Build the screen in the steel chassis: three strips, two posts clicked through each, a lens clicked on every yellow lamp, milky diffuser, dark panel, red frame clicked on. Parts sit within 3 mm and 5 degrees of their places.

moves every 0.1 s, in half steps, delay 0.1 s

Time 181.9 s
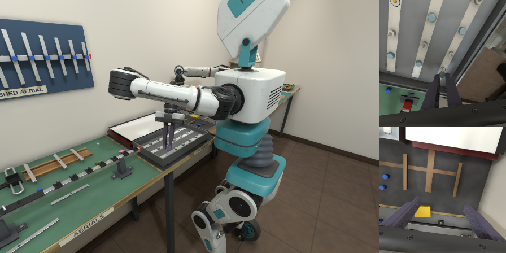C525 R487607559507599508422500563110e558542552 L478616427494593463599500484014e451530387

hold
hold
L501506502
L501512502
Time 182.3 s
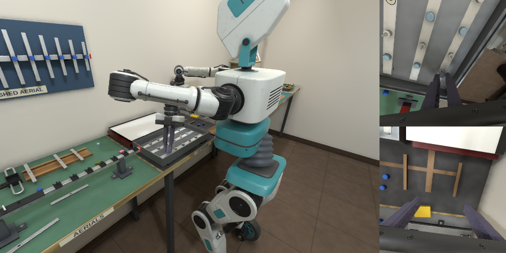C525 R487607559507599508422500563110e558542552 L478617426494593463599500484014e451531387

L500514500
L500514500
L500518500
L500524500
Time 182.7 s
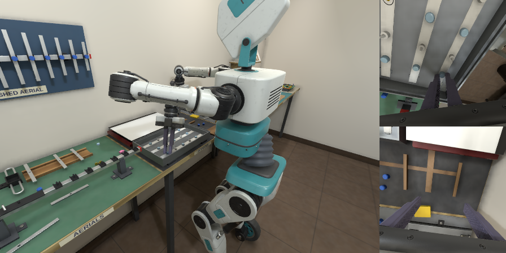C525 R487607559507599508422500563110e558542552 L478619426494593463599500484014e451533388

L500524500
L500522500
L500516500
L500508500
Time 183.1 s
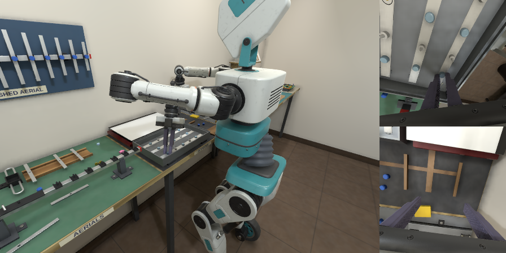C525 R488607559507599508422500563110e558542552 L478619426493592462599501484014e451533388

L500502500
L501498502e502490499
L501496502
hold
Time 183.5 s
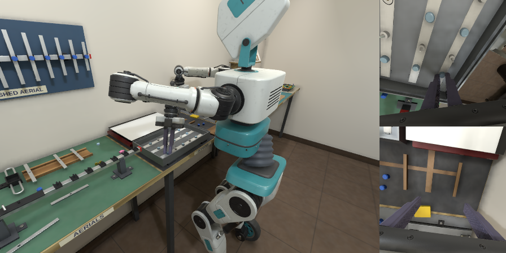C525 R487607559507599508422500563110e558543552 L478619426494593463599500484014e451532388

hold
L501498502500500500512
L501500502
hold
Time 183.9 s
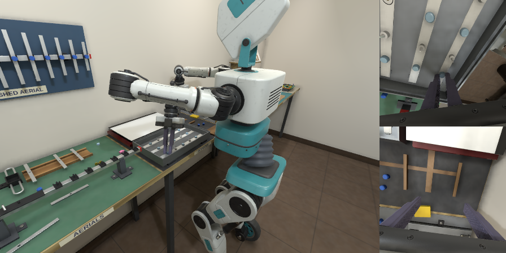C525 R487607559507599508422500563110e558542552 L478619426494593463599500484014e451532388

hold
hold
hold
L499500498
L499498498
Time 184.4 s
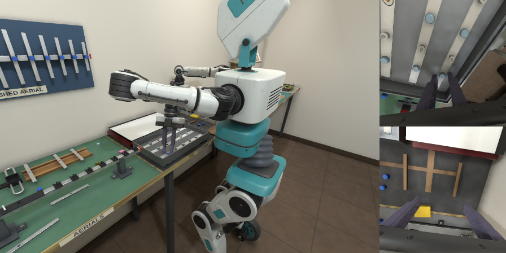C525 R487607559507599508422500563110e558542552 L478619427494593463599500484026e451532388

L500494500
L498488501
L488472502506498498500
L472454504512496498500
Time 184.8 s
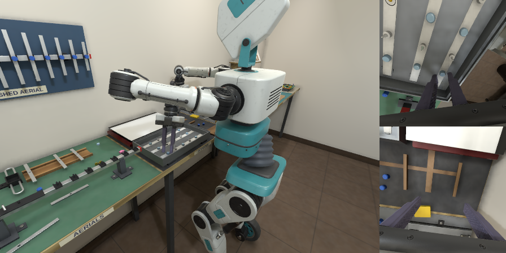C525 R487607559507599508422500563110e558542552 L477616427495593464599500485026e451530385

L442456510520492498500
L412468515526490496500
L397480517530488497500
L391490519531488499500
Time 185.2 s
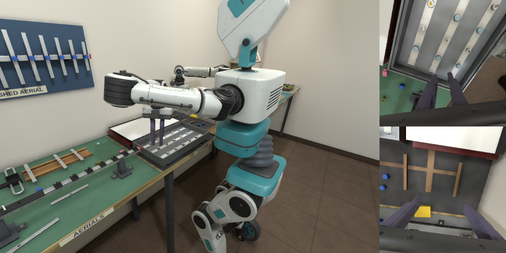C525 R487607559507599508422500563110e558542552 L463609429499598480600499491026e454530372

L390496517530490501500e518514450
L390500517530490501500
L390502517532488501500
L390506517532488501500
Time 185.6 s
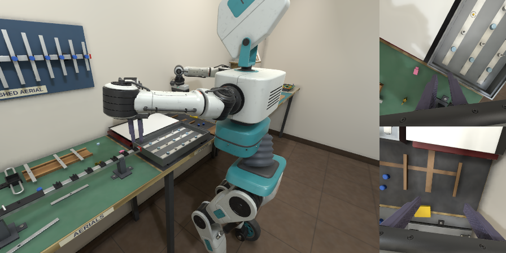C525 R487607559507599508422500563110e558542552 L435608434501600506600499500026e459535359

L389506520530488503500
L389506520531488505500
L389506520531488505500
L389508520531488505500e491508518
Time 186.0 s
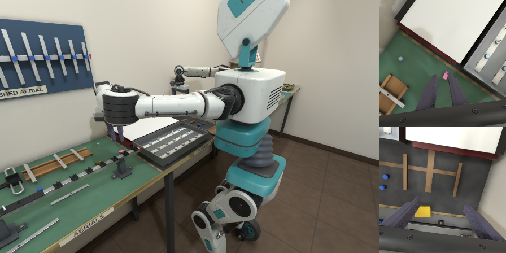C525 R487607559507599508422500563110e558542552 L414609437498597526600499508026e459538358

L389508522531490505500
L393508520531490505500
L409508518525490505500
L433506512518492505500
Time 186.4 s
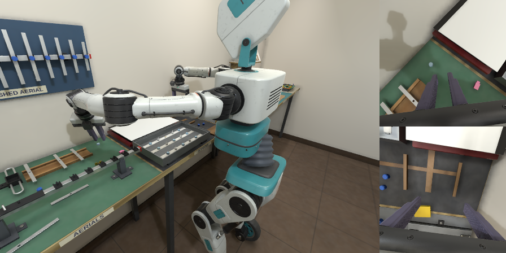C525 R487607559507599508422500563110e558542552 L390610441493588547599499516026e455541364

L463502509512496505500
L489502505
hold
hold
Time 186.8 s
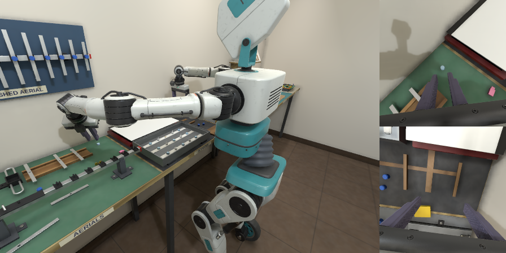C525 R487607559507599508422500563110e558542552 L384611442490585553598500518026e454544368

hold
hold
L496514520
L490528543
L489544558
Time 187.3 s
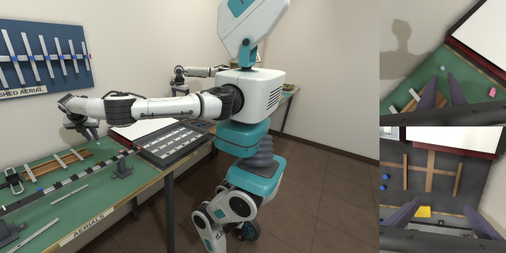C525 R487607559507599508422500563110e558542552 L383612444490585552598500519026e453544369

L490552555
L494548533
L495536512
L499520503
